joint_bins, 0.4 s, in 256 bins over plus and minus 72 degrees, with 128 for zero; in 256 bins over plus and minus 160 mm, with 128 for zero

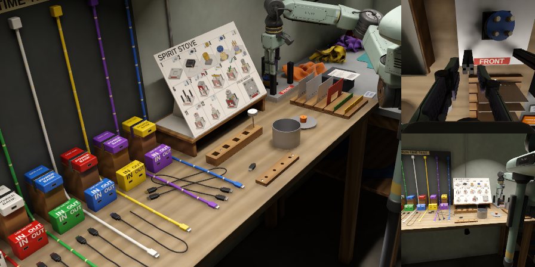R joints 45 107 -75 93 -72 102 -135, 731 45 997, 1 0 -100, 14 -99 0, 29. Torso joints 618. Base. Camera -483 1326 1703, 70 -52 -49, -63 -78 -8

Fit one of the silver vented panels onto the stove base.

137 136 131 133 137 128 173 52 128 128 128 128
